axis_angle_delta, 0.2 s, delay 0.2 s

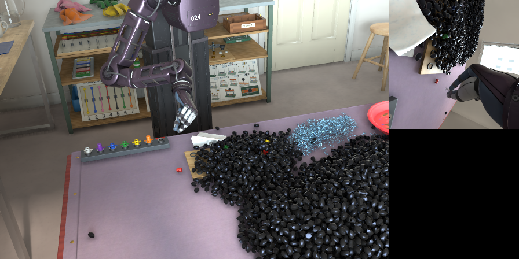R 384 -272 101, 20 -73 -65, 95 32 -7, 0, tips 12 32 105, 14 47 106, 5 37 60, -8 34 54, -18 33 48. Base. Camera 1402 -781 733, -76 42 -49, 52 85 -7

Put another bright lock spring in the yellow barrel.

position: -6.8 -5.9 0.0; rotation: -0.64 -0.34 -0.69 18.2; thumb: 0.1 0.4 -0.1; index: 0.1 -0.4 -0.1; middle: 0.0 0.0 0.0; ring: 0.0 0.0 0.0; little: 0.0 0.0 0.0
base: 0.0 0.0 0.0
